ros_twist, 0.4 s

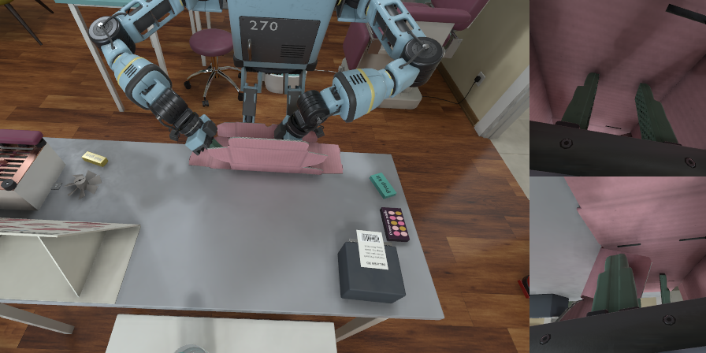R 514 -151 60, 11 64 -76, -99 2 -13, 0. L 484 1 38, 1 -43 -90, 100 3 0, 40. Base. Camera 1061 -42 693, -60 2 -80, -3 100 4

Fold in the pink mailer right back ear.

right_twist: {linear: {x: 0.019, y: 0.113, z: -0.027}, angular: {x: -0.02, y: -0.23, z: 0.01}}
right_gripper: {position: 0.000}
left_twist: {linear: {x: 0.000, y: 0.000, z: 0.000}, angular: {x: 0.00, y: 0.00, z: 0.00}}
left_gripper: {position: 0.040}
cmd_vel: {linear: {x: 0.000, y: 0.000}, angular: {z: 0.000}}
